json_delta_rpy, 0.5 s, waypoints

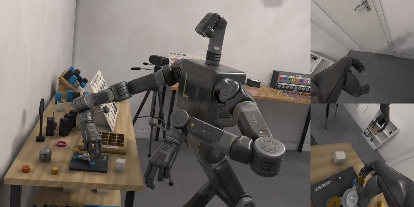R 482 -36 66, 0 0 -100, -20 98 0, 29, tips 15 25 124, 24 69 125, 6 69 125, -10 41 64, -21 39 59. L 358 323 133, 0 0 -100, -81 -59 0, 45, tips 15 -17 124, 24 -77 126, 7 -76 126, -10 -40 66, -22 -39 60. Base. Camera 832 1214 690, -42 -87 -27, -91 40 14

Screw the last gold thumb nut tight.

{"right": {"position": {"x": 0.2, "y": 1.2, "z": 0.6}, "rotation": {"roll": 0.5, "pitch": 0.1, "yaw": 39.2}, "grip": 0.31, "thumb": {"thumb_x": 0.2, "thumb_y": -0.5, "thumb_z": 0.0}, "index": {"index_x": 0.0, "index_y": 0.1, "index_z": 0.0}, "middle": {"middle_x": 0.0, "middle_y": 0.1, "middle_z": 0.0}, "ring": {"ring_x": 0.0, "ring_y": -1.1, "ring_z": 0.6}, "little": {"little_x": 0.3, "little_y": 0.0, "little_z": 0.1}}, "left": {"position": {"x": 0.5, "y": 0.4, "z": -0.3}, "rotation": {"roll": -0.1, "pitch": 0.0, "yaw": 0.0}, "thumb": {"thumb_x": 0.1, "thumb_y": -0.1, "thumb_z": 0.0}, "index": {"index_x": 0.0, "index_y": 0.5, "index_z": -0.7}, "middle": {"middle_x": 0.0, "middle_y": 0.0, "middle_z": -0.6}, "ring": {"ring_x": 0.0, "ring_y": -0.1, "ring_z": 0.1}, "little": {"little_x": 0.2, "little_y": 0.0, "little_z": 0.1}}}
